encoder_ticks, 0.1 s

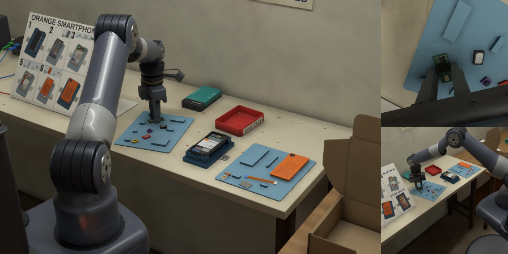R joints -34 64 50 0 65 56, 562 346 16, 0 1 -100, -37 -93 -1, 22. Torso joints 516. Camera -561 -1029 963, 59 64 -49, 72 -69 -4
1657,2777,2621,2053,2790,2687,22,516

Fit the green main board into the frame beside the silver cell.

1658,2769,2618,2053,2801,2687,20,516
